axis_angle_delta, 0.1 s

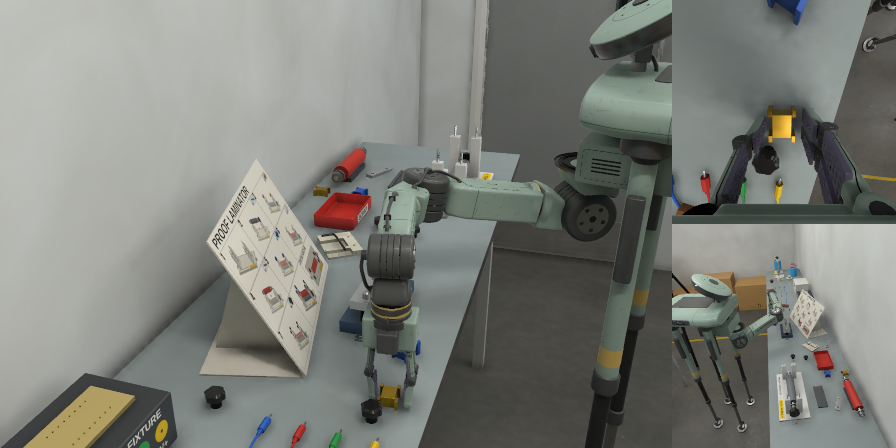R 366 589 26, 0 0 -100, -94 -34 0, 45. Base. Camera -65 1398 735, 50 -76 -41, -84 -54 -3

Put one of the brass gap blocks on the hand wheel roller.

position: 0.0 0.0 0.0; gripper: 1.9
base: 0.0 0.0 0.0
